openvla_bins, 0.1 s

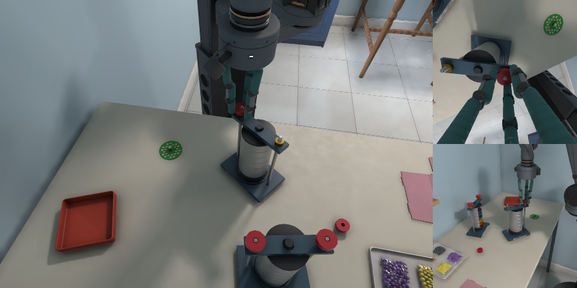R 56 -81 594, 2 59 81, -100 3 0, 29. Base. Camera 657, -2 -59 -81

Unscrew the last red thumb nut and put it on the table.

128 128 128 127 103 94 40 128 128 128
